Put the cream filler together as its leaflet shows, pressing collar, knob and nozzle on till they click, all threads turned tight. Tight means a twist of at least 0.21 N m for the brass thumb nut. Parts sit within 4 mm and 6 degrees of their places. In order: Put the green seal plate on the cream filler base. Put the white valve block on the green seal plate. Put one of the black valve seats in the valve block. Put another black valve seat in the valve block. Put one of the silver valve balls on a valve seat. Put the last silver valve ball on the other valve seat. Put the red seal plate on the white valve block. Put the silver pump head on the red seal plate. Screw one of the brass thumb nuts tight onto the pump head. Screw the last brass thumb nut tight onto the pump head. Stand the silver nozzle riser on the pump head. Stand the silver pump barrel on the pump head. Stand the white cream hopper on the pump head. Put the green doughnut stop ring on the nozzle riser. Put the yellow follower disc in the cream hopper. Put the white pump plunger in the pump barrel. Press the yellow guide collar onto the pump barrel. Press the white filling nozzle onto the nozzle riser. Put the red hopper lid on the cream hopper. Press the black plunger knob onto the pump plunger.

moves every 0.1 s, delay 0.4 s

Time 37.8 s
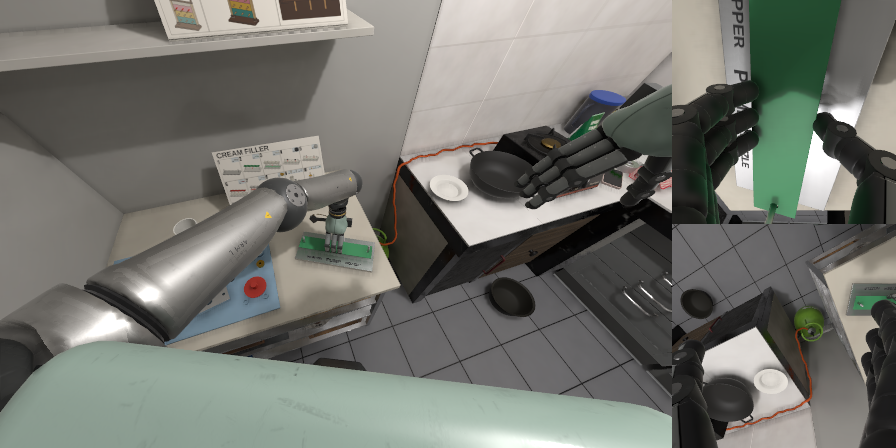C553 R586563312499600500400499510126t500425645i523574647m500574647r477574647e612492241 L492687363496597477517524596043t500532645i523472647m500472647r477472647e466579318

hold
L496504495503499499500
L497503494507500499500
L497502494508501499500
L498500496509501498500t500491498i500505499m500505499r500505499
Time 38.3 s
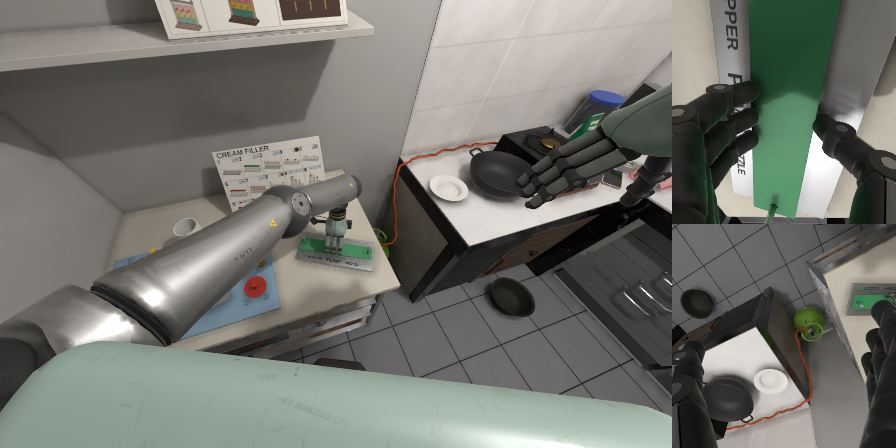C553 R586563312499600500400499510126t500425645i523574647m500574647r477574647e612492242 L492689364496597477517523596043t500532645i523472647m500472647r477472647e467582316

L498501496513500498500
L499502496512500498500t500495499i500502500m500502500r500503500
L499503497507500498500t500497498i500500501m500500501r500500501
Lt500496498i500499501m500499501r500499501
Lt500496498i500498500m500498500r500498500
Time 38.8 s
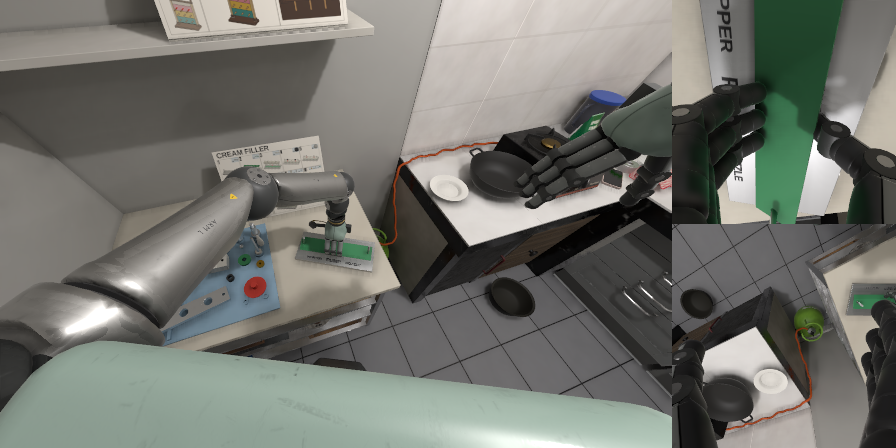C553 R586564312499600500400499510126t500425645i523574647m500574647r477574647e612492241 L492690362498600491517509598032t500527644i523478645m500478645r477477645e452577323

Li500497500m500497500r500497500
Lt500497499i500497501r500497501
L499503498t500501499i500493501m500493501r500493501
Lt500506500i500485502m500486502r500487502
Lt500512500i500479502m500481502r500481502
